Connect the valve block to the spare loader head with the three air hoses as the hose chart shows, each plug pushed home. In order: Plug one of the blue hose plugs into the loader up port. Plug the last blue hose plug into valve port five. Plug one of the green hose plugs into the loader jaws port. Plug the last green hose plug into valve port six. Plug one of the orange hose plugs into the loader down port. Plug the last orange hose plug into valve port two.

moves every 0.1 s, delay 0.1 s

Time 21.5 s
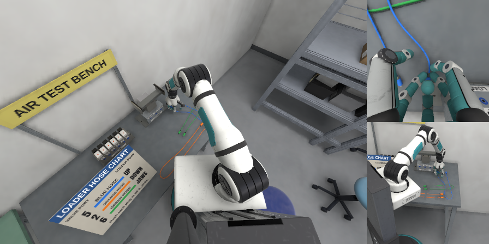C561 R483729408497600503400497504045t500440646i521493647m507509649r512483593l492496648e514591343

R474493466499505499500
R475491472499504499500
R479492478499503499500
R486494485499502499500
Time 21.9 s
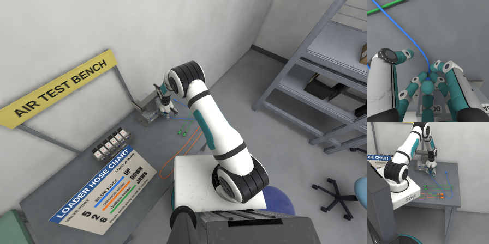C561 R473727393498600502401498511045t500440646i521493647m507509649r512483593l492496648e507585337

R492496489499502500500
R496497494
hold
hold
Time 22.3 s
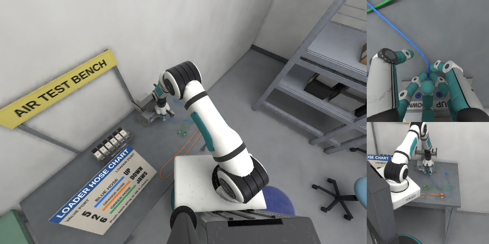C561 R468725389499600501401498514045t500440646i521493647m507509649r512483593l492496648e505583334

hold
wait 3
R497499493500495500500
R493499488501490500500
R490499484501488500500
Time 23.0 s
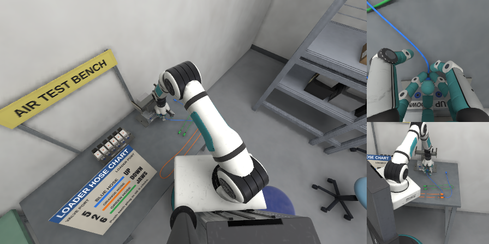C561 R467726387499600501400498509045t500440646i521493647m507509649r512483593l492496648e503583333

R489499484501488501500
R491499488501490501500
R495498491501492501500
R498498495
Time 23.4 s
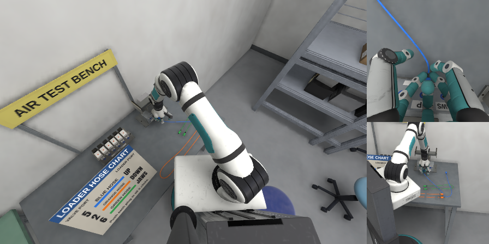C561 R463726382498600502400498493045t500440646i521493647m507509649r512483593l492496648e501581331

R500499498500499500500
hold
hold
hold
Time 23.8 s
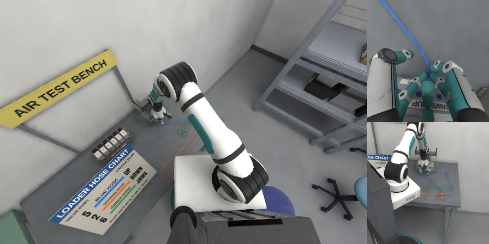C561 R462726381498600502400498491045t500440646i521493647m507509649r512483593l492496648e501581331

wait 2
R503494504500506500500
R504491509500511500500
R501492511500510501500
R497496509500506501500
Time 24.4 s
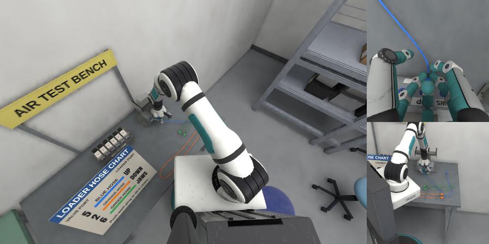C561 R463724383498600502400498499045t500440646i521493647m507509649r512483593l492496648e502581331

R497498505
hold
hold
R501498499500500500500
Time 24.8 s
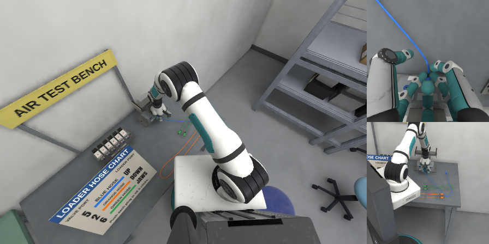C561 R462723386497600502400497504045t500440646i521493647m507509649r512483593l492496648e502582332

hold
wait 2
R500499500
R499499501
R499499501
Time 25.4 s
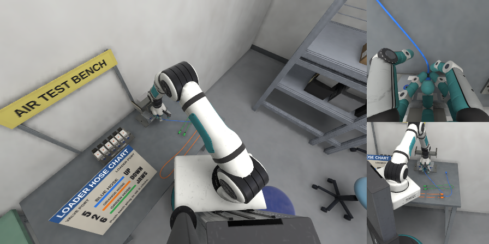C561 R461723386497600502400497504045t500440646i521493647m507509649r512483593l492496648e502582332

R499499501
R499499501
R499499501
R499498501
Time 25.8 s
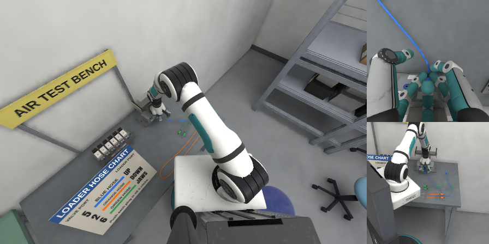C561 R461723387497600502400497504045t500440646i521493647m507509649r512483593l492496648e502583332

R499498501
R499498501
R499499501
hold
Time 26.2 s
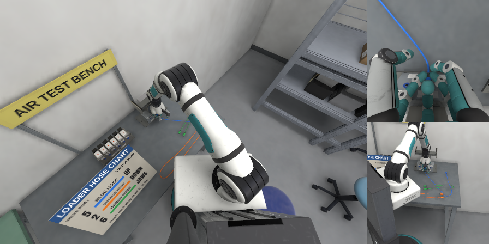C561 R460723388497600502400497504045t500440646i521493647m508508649r512483593l492495647e501583332

hold
R500498500
hold
hold
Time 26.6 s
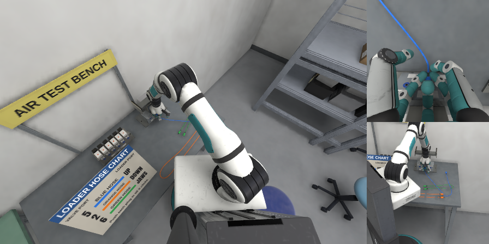C561 R460723388498600502400497504045t500440646i521493647m508507649r512483593l493495647e501583332

R500498500502500502500
R500498499504500505500
R501498499505500506500
R501498500505501506500
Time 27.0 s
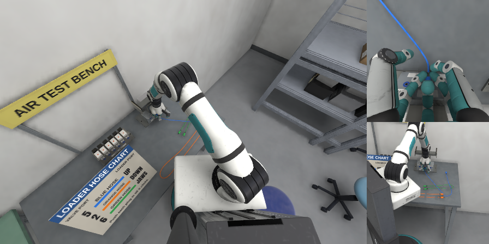C561 R460723388495600505400494504045t500440646i521493647m509507649r512483593l493495647e502582332

R500498500505500506500
R500498500505500506500
R500498500505500506500
R501498500505500505500
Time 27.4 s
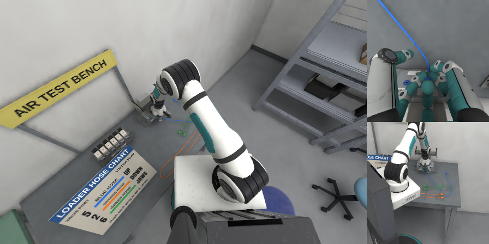C561 R459723388486598512401485504045t500440646i521493647m509507649r512483593l493494647e504578331

hold
R500498500502501502500
hold
hold
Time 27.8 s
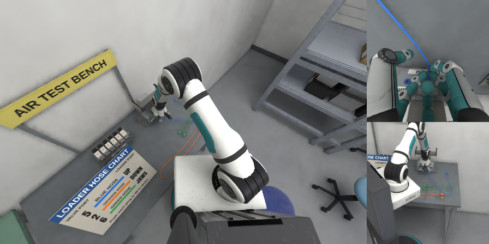C561 R459723388482597516402481503045t500440646i521493647m509506649r512483593l493494647e504577331

R499498501501500501500
R498497502502500502500
R497497503502500503500
R497497503503500503500
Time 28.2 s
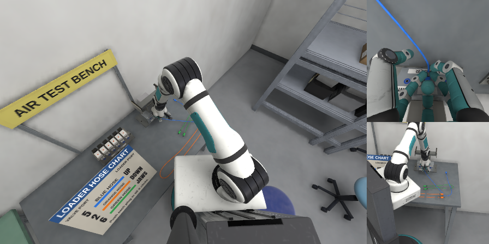C561 R459723388481597517402480503045t500440646i521493647m510506649r512483593l494493647e504577331

R497498504503500503500
R496497504503500503500
R496497505503500503500
R496497505l501509498
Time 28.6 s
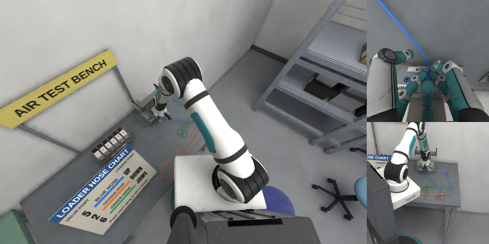C561 R458723389478595520403477502046t500440646i521493647m511504648r512483593l495492646e504577331

R496498505m490501498
Rl499510499
R497498503501500501500l500509499
R498497503
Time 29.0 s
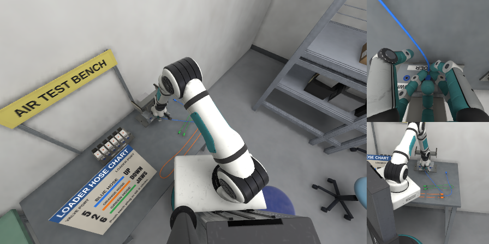C561 R457723390477595521403476502046t500440646i521493647m511504648r512483593l495492646e504578331

hold
hold
R500498501500500500500
R502498499499500499500
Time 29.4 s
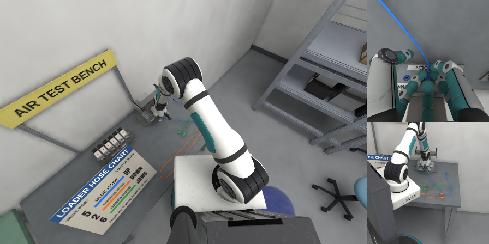C561 R457723390477595521403476502045t500440646i521493647m511504648r512483593l495491646e504578331

R503498498498500498500
R504498497497500496500
R505499496
R506499495498500498500
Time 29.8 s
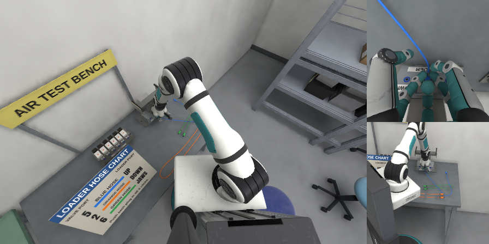C561 R459723388481597517402480502045t500440646i521493647m508508649r512483593l492496648e504577331

Rm494495497l505504497
Rm496493496l507501496
R501499499m497492496
R499499501m496492496
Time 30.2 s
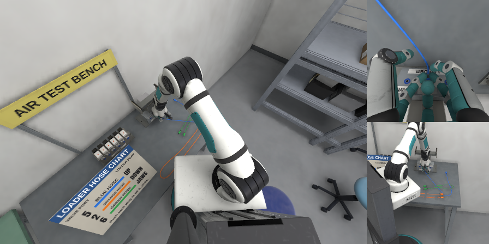C561 R460723387482597516402481503045t500440646i521493647m506509649r512483593l491498648e504577331

Rl505502498
hold
hold
Rm504505501l494498501
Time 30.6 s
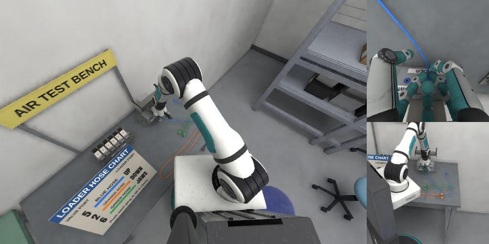C561 R459723388482597516402481503044t500440646i521493647m507507649r512483593l492496648e504577331

hold
Rm504506501l494498501
Rm503506500l494498500
Rm503506500l493499500
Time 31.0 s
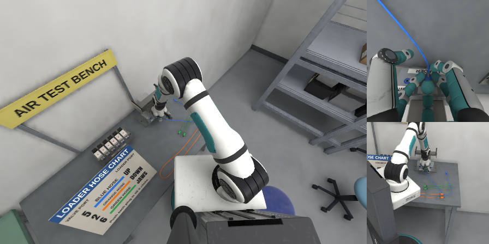C561 R459723388482597516402481503049t500440646i521493647m511513650r512483593l486494648e504578331

Rm503506500l493499500
Rm504506500l493499500
Rm504506500l497499499
Rm502503499l499500499
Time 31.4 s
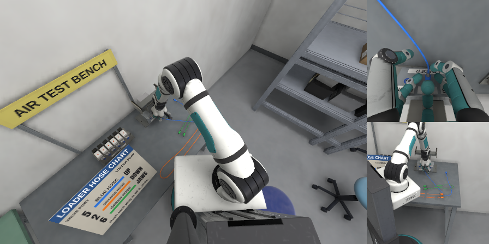C561 R459723388482597516402481503054t500440646i521493647m514519650r512483593l479493648e504577331

Rm500501498
Rm499499498
Rm499499498
R501497499
R503489500
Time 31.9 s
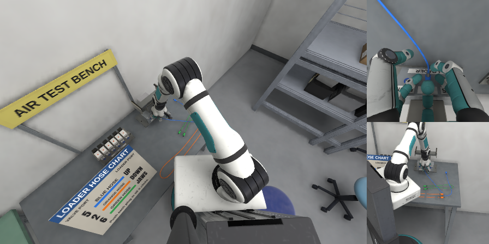C561 R459722388482597516402481503054t500440646i521493647m514520647r512483593l479493647e504577331

R506482501
R517482507500501500500
R529487515499502500500
R538497521498503499500
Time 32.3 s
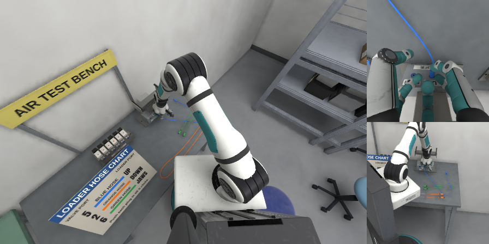C561 R464717391482597516402481504054t500440646i521493647m514520647r512483593l479493647e507573330

R541504525497504499500
R540508529497504498500
R536507533496503497500
R526507539495503495500
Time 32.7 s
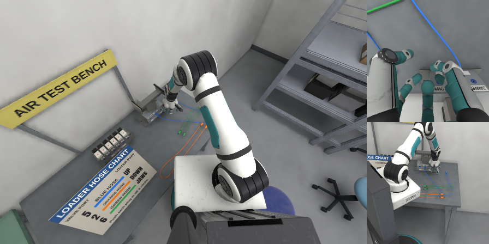C561 R482719404485598511402484510054t500440646i521493647m514520647r512483593l479493647e517578338

R517506544495503494500
R510505545495503494500
R506504543496503494500
R503504537496503494500
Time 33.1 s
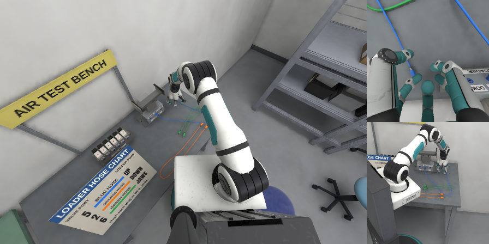C561 R487722422494600504401494515054t500440646i521493647m514520647r512483593l479493647e519595346

R502504532497502495500
R502506522498501497500
R501509511500501498500
R501507503
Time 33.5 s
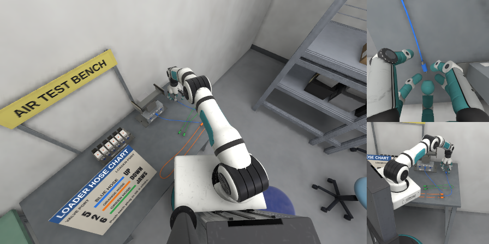C561 R488725432500600499402500517054t500440646i521493647m514520647r512483593l479493647e519610348

hold
hold
R501499499
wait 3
R505503499500492500500
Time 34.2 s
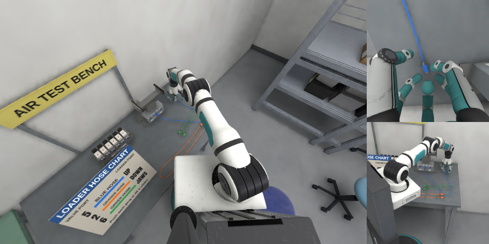C561 R488726433500600500402500518054t500440646i521493647m514520647r512483593l479493647e519614348

R509508500500485500500
R511513500500483500500
R510515500500485501500
R506516499500490501500
